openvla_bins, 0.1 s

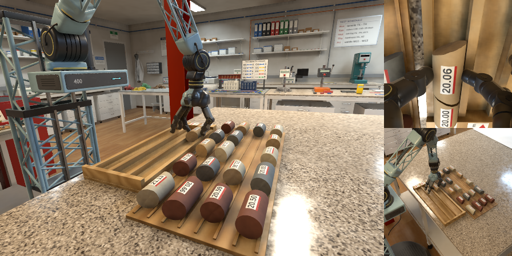R 16 8 895, 0 96 28, -90 -12 41, 39, tips 0 -33 175, 30 95 176, 0 29 177, -30 94 177. Base. Camera 301, -3 -96 -27

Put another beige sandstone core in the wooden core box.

128 129 128 128 128 128 40 128 128 128 128 128 128 128 128 128 128 128 128 128 128 128
